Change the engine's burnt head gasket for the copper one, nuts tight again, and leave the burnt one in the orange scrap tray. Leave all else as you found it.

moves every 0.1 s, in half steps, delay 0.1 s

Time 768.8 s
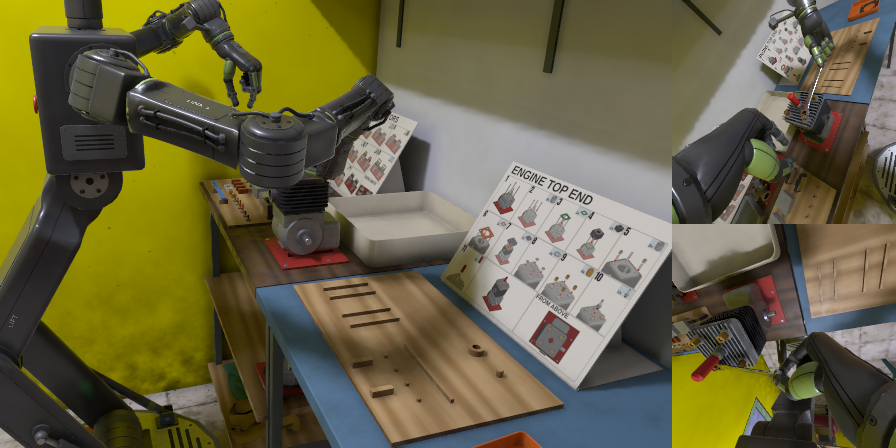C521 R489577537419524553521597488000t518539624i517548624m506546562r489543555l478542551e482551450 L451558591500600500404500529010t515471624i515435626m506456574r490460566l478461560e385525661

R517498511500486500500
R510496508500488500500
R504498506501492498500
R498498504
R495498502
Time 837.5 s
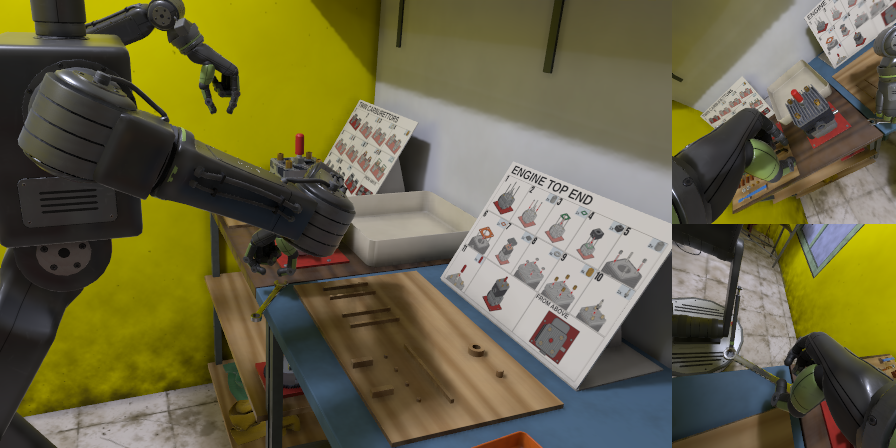C521 R475630511507600500403507523012t517528606i517566608m506544574r490540566l478539560e497571434 L442558569500600500407500464010t515471624i515435626m506456574r490460566l478461560e349538565

hold
hold
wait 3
R497496497
hold
hold
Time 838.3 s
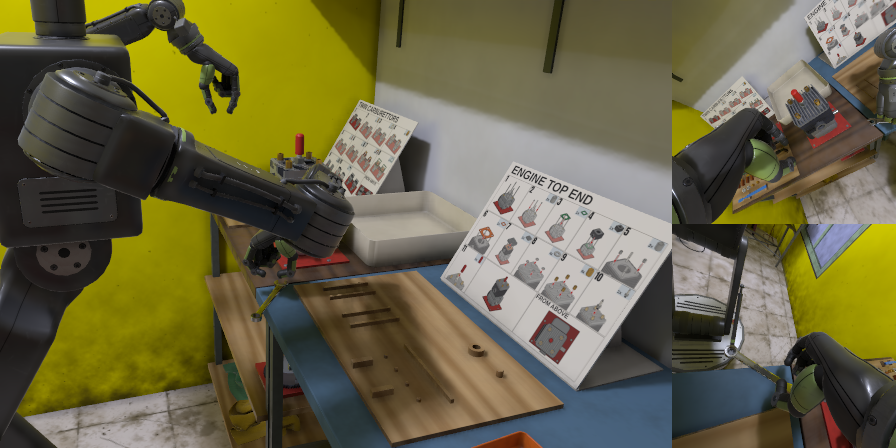C521 R475631511507600501403507523012t517528606i517566608m506544574r490540566l478539560e497571434 L442558569500600500407500464010t515471624i515435626m506456574r490460566l478461560e349538565

hold
R499516497t500502499i500498499
R500534500502498501500t500506498i501494498m500500498r500500498l501500498
R499540502t500503499i500497499m499500500r500500499l501500500
R497538501500498500500t501506498i501495498m500500498r500501498l500500498
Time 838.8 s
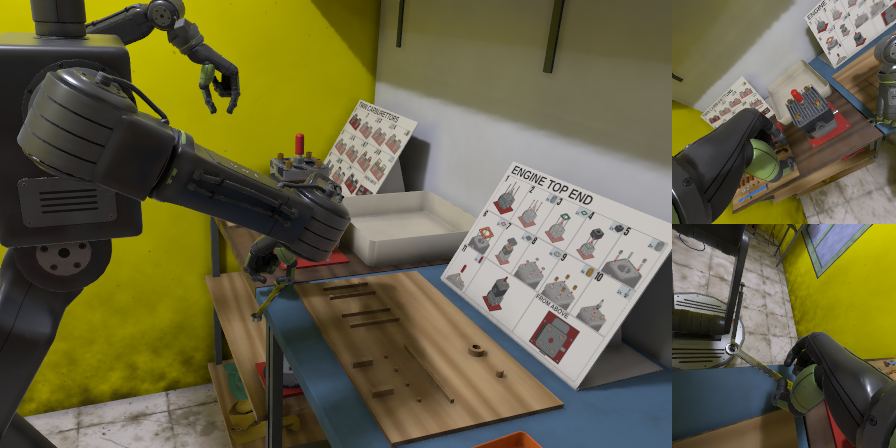C521 R475637511507600501403506523006t517532605i518562607m506544573r490540565l479539559e495574435 L442558569500600500407500464010t515471624i515435626m506456574r490460566l478461560e349538565

R498530499t500497501i499502501m500500501r500500501l500500501
R498522499
R499516497m500500502
R499512497
R499508497i500501501
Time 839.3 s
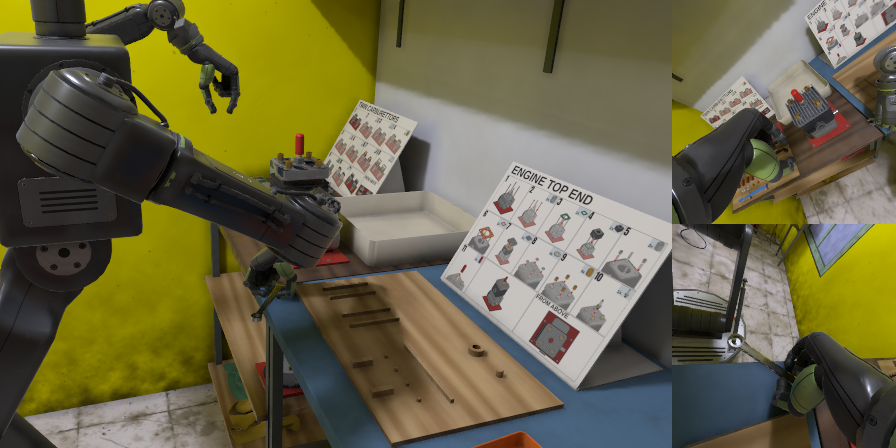C521 R475643512507600501403506522009t517529606i518563606m506543574r490540566l479539559e492577437 L442558569500600500407500464010t515471624i515435626m506456574r490460566l478461560e349538565

hold
hold
Rt500505500i500497502
hold
hold
R504506495t500498500i500497501
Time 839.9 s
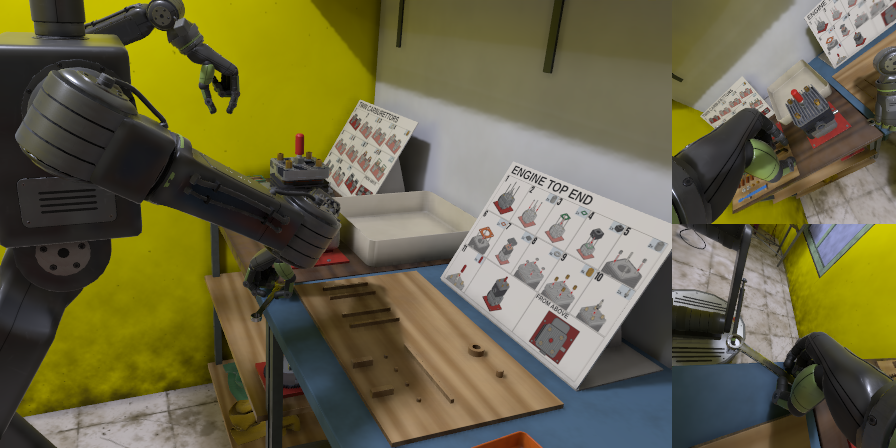C521 R475643512506600501403506522004t517533606i518561606m506543574r490540566l479539560e492577437 L442558569500600500407500464010t515471624i515435626m506456574r490460566l478461560e349538565

Ri500497501
Ri500497501
Ri500497501
Rt500499500i500497502
Ri500497502
